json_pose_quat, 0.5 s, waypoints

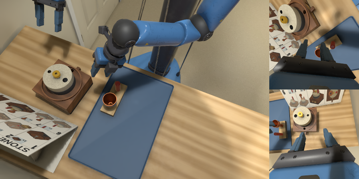R 450 -277 246, 54 14 -83, 26 -97 0, 60. L 469 -38 176, 27 -30 -91, -70 59 -40, 42. Base. Camera 703 234 805, -36 -19 -91, -56 82 5
{"right": {"position": [0.450, -0.277, 0.246], "rotation": [0.037, -0.948, -0.123, -0.291], "gripper": 0.060}, "left": {"position": [0.469, -0.038, 0.176], "rotation": [0.062, -0.409, 0.889, -0.199], "gripper": 0.042}, "base": [0.000, 0.000, 0.000]}

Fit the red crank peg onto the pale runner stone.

{"right": {"position": [0.450, -0.277, 0.245], "rotation": [0.039, -0.947, -0.131, -0.290]}, "left": {"position": [0.441, 0.003, 0.133], "rotation": [-0.056, -0.781, 0.564, -0.263]}}
